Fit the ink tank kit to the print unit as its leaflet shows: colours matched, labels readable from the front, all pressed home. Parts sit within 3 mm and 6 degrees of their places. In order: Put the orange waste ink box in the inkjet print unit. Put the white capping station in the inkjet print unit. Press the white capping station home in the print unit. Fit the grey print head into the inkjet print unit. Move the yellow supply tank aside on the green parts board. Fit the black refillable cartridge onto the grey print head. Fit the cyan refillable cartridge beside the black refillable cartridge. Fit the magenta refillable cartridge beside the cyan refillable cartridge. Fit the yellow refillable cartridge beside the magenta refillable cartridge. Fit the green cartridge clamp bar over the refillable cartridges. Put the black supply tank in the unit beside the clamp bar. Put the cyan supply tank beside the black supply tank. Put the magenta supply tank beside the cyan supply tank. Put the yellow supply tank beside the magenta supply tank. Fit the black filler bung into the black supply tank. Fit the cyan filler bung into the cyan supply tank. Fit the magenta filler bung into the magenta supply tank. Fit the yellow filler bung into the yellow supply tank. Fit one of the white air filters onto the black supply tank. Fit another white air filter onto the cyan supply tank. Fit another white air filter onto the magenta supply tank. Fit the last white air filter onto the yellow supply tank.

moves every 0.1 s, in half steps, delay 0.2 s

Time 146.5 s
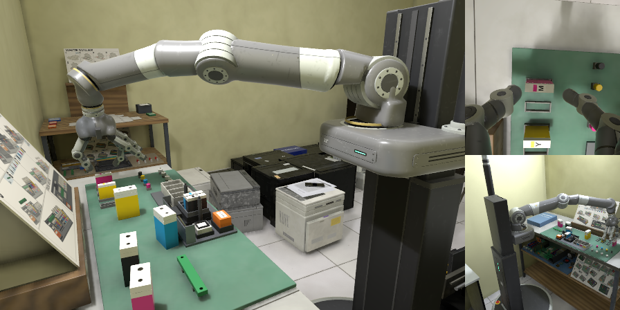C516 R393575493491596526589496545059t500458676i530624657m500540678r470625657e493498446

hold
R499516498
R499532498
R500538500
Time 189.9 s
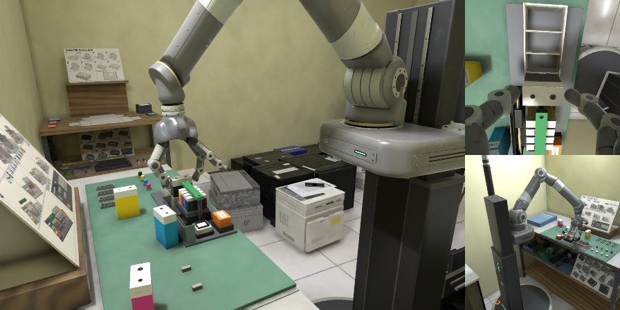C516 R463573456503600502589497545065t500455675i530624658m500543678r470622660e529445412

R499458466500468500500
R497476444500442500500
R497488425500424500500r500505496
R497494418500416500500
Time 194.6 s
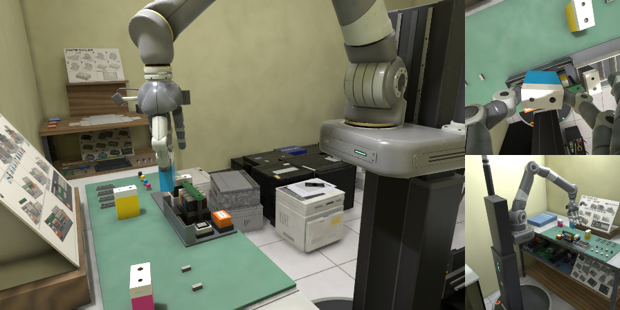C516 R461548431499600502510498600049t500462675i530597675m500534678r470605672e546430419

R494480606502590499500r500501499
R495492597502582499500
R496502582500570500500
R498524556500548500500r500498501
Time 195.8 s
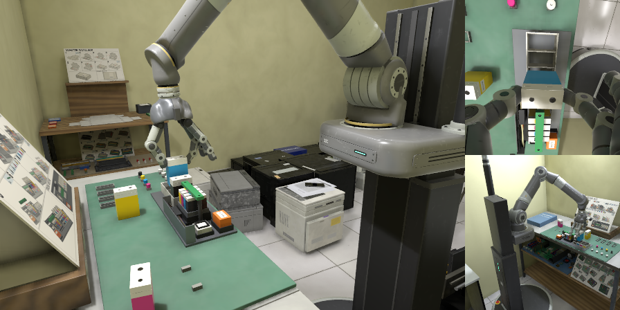C516 R459566464503600501589497545049t500462675i530594676m500534678r470598675e527443418

hold
hold
R499506498
R499512498
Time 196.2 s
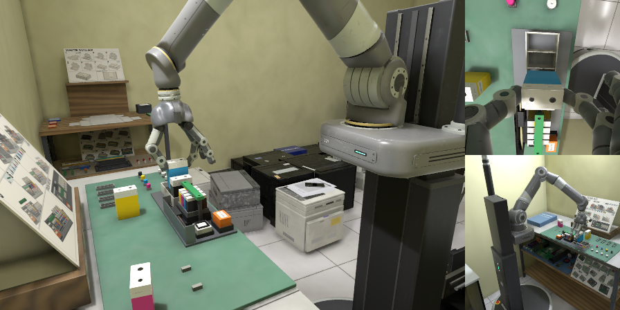C516 R459566464502600501589497545049t500462675i530594676m500534678r470595676e528443418

R499512498
R500506500
R500504500
R500506500
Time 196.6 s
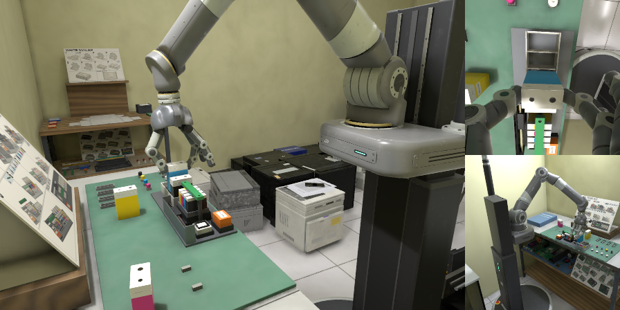C516 R459568464502600502589497545049t500462675i530594676m500534678r470595676e526444418

R499508498
R499508498
hold
hold
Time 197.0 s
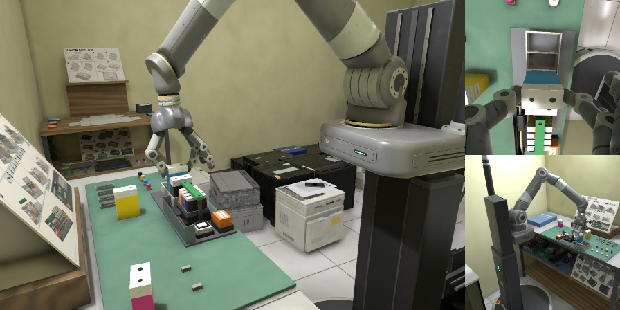C516 R459570464502600501589497545049t500462675i530594676m500534678r470595676e526445418

hold
R500508500
R501518502
R501522502
R500518500
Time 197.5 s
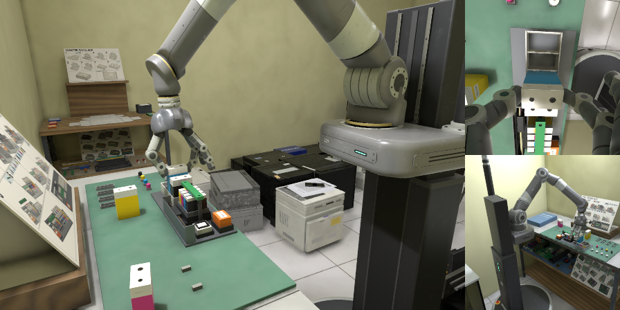C516 R459571464502600501589497545049t500462675i530594676m500534678r470595676e525446418

R502512499
R502510499
R500506500
R500502500
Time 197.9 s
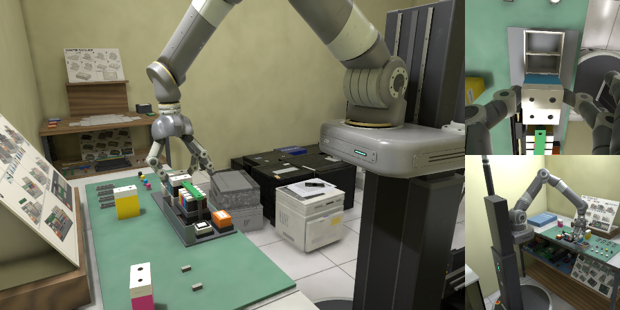C516 R459575464502600501589497545049t500462675i530594676m500534678r470595676e523448418

R500500500
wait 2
Rt500519495m500472491
Rt500499500m500499500
Rt500498500m500501500
Rt500497500m500502500
R500502500t500497500m500502500
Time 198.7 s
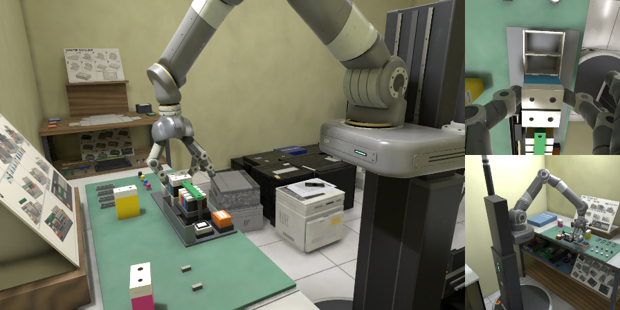C516 R459576464502600501589497545052t500461675i530594676m500536678r470595676e523448418

Rt500494500i500509496m500506500r500508496
Ri500517491m500506500r500517491
Rt500497500i500517490m500504500r500517490
Ri500516489r500516489
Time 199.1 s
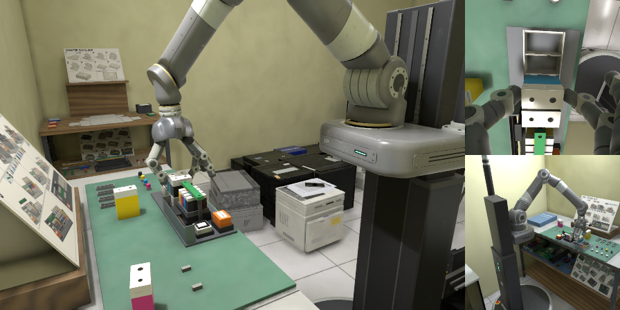C516 R459576464502600501589497545060t500457675i530599674m500540678r470599674e523448418

Ri500514490r500514490
R500490500i500510492r500510492
R500472500i500506495r500506495
R501454497i500502498
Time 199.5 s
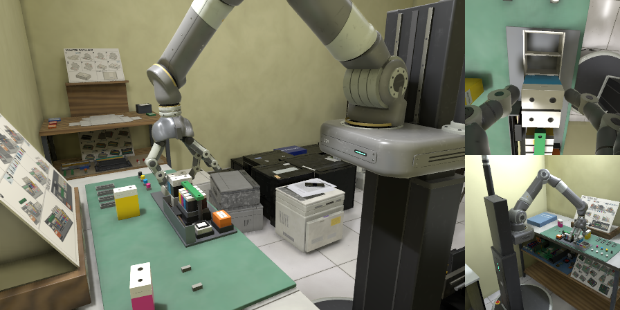C516 R459576464502600502589497545064t500455675i530618662m500543678r470618662e523448418

R501442496i500503497
R500444475500490500500i500505496r500503497
R502458440500478500500
R504470408500468500500
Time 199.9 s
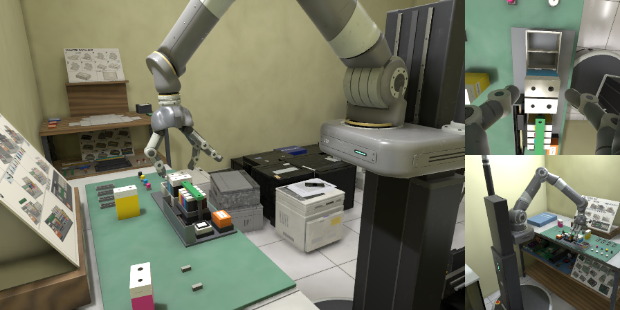C516 R459567464502600502589498545064t500455675i530621660m500543678r470620661e527444418

R505480386499460498500i500501499r500503497
R506486375499456498500
R504490370500454500500r500503497
R505494369500454500500r500507494
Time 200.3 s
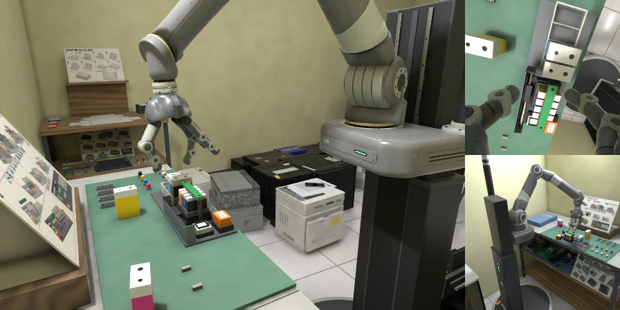C516 R460560445501600502576498565064t500455675i530625657m500543678r470619662e537438413

R506498371499454498500r500507494
R505500373499454498500r500507493
R504502372498454501500r500503497
R506504371498454501500
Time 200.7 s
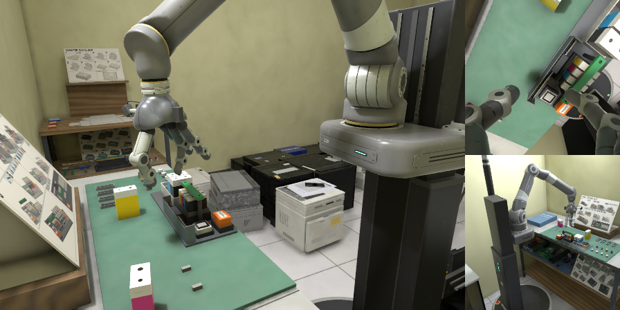C516 R461558416501600503548497587064t500455675i530625657m500543678r470622660e544437406

R506508371500456500500
R504512372500454500500
R504516372498454501500
R505520380498458501500
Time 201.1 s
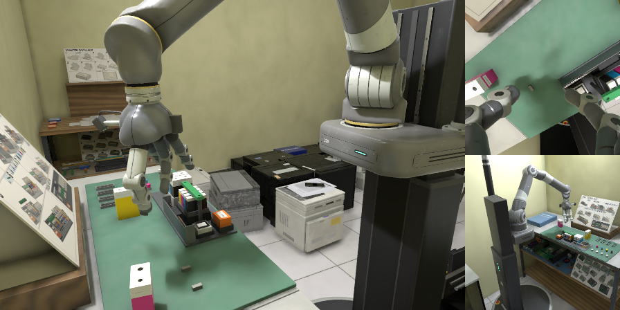C516 R462559387500600503515497599064t500455675i530625657m500543678r470625656e546440399

R504526391497462499500
R505532416497470499500
R502532451498482501500
R501522478498492501500
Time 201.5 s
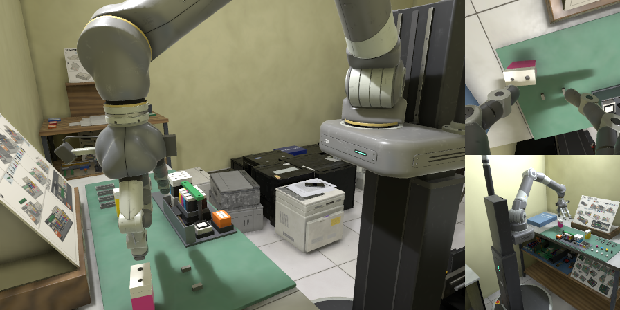C516 R463564360500600503481497598064t500455675i530625657m500543678r470625656e544448390

R500508494
R500502500498500501500
hold
hold
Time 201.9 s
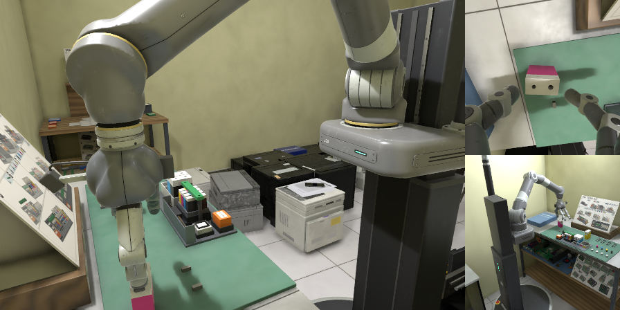C516 R464569353500600503473497596064t500455675i530625657m500543678r470625656e543452387

hold
R499514503
R499530503
R498538501
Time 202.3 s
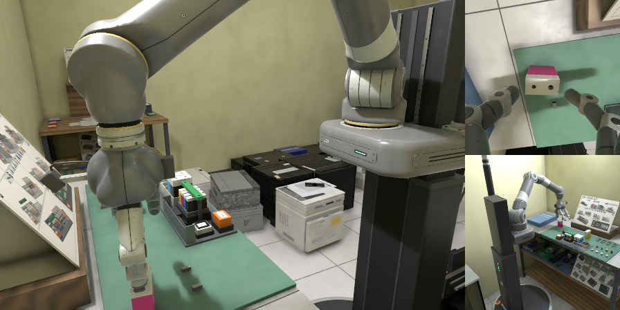C516 R464569353500600502473498596064t500455675i530625657m500543678r470625656e543452387

R500534500
R500524500
R500512500
hold
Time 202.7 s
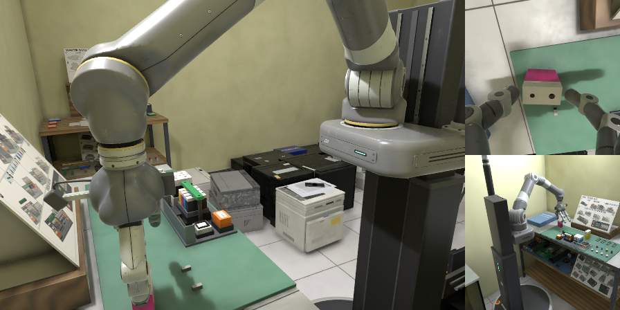C516 R464576353500600503473498596064t500455675i530625657m500543678r470625656e541456385

hold
hold
Rt500505500m500495500
hold
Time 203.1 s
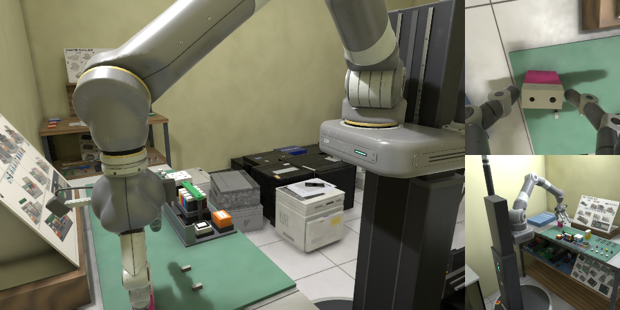C516 R464578353500600502473498596064t500455675i530625657m500543678r470625656e541456385

Rm500495500
Rt500505500m500495500
Rm500495500
Rt500500501m500499500
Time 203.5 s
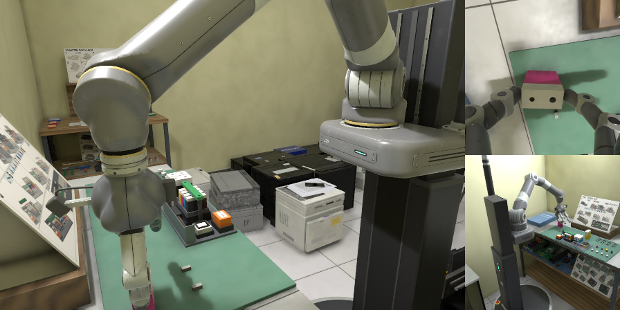C516 R464578353500600502473498596054t500460675i530625657m500537678r470625656e541456385

Rt500512498i500497503m500481495r500496503
Rt500525493i500494505m500462486r500493506
Rt500536487i500493506m500449476r500493506
Rt500535487i500492506r500492506
R499488503t500536487i500492506m500449476r500492506
